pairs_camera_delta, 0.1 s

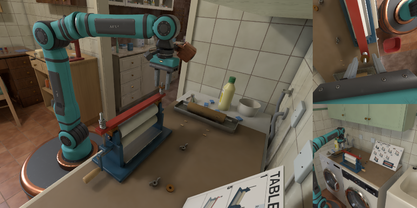R 25 -81 697, -6 87 49, -81 -33 48, 42. Base. Camera 510, 7 -87 -49

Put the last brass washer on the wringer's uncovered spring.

position x=+1 y=-16 z=-14 | base forward=+0 left=+0 turn_left=+0.0
